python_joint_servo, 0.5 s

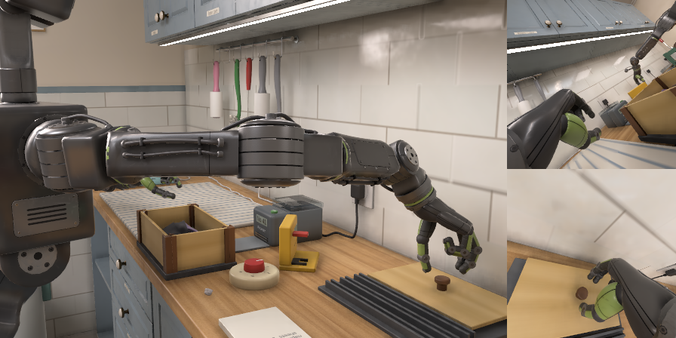R joints 97 59 -107 65 -111 56 -127, 605 -525 72, 0 0 -100, 80 -60 -1, 49, tips 15 17 125, 24 81 126, 7 80 125, -10 41 65, -22 39 59. L joints 93 77 -126 109 45 40 28, 455 208 115, 48 -69 -55, -30 45 -84, 11, tips 15 -28 124, 16 -65 125, 6 -43 74, -10 -40 66, -21 -39 59. Torso joints 438. Base. Camera -213 -994 406, 61 77 -17, 78 -62 -1
right.servo_j([1.687, 1.027, -1.871, 1.136, -1.936, 0.969, -2.213])
right.gripper.move(0.049)
right.move_thumb(0.015, 0.017, 0.125)
right.move_index(0.024, 0.081, 0.126)
right.move_middle(0.007, 0.080, 0.125)
right.move_ring(-0.010, 0.041, 0.065)
right.move_little(-0.022, 0.039, 0.059)
left.servo_j([1.623, 1.349, -2.192, 1.907, 0.792, 0.701, 0.484])
left.gripper.move(0.011)
left.move_thumb(0.015, -0.028, 0.124)
left.move_index(0.016, -0.065, 0.125)
left.move_middle(0.006, -0.043, 0.074)
left.move_ring(-0.010, -0.040, 0.066)
left.move_little(-0.021, -0.039, 0.059)
torso.move(0.438)
base.move(0.000, 0.000, 0.000)

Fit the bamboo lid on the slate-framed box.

right.servo_j([1.688, 1.027, -1.892, 1.141, -1.935, 0.954, -2.200])
right.gripper.move(0.052)
right.move_thumb(0.015, 0.014, 0.124)
right.move_index(0.024, 0.080, 0.126)
right.move_ring(-0.010, 0.040, 0.066)
right.move_little(-0.022, 0.039, 0.060)
left.servo_j([1.618, 1.347, -2.193, 1.904, 0.795, 0.705, 0.479])
left.move_index(0.015, -0.065, 0.125)
left.move_middle(0.006, -0.043, 0.073)
torso.move(0.440)
